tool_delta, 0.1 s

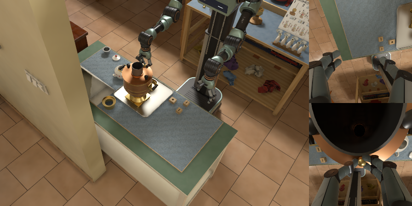R -14 1366 1359, 0 100 1, -76 -1 65, 8, tips 0 -13 145, 12 12 146, -12 13 147. L 342 1283 1048, 0 100 -1, -57 1 82, 92, tips 0 55 145, 12 -55 146, -12 -54 147. Base. Camera 1664, 3 80 61, 100 -4 0

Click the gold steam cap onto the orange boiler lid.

R500501502500500500492t500523488i500485493m500480491 L501500500500500500499t500500500i500500500m500499500 B500500500
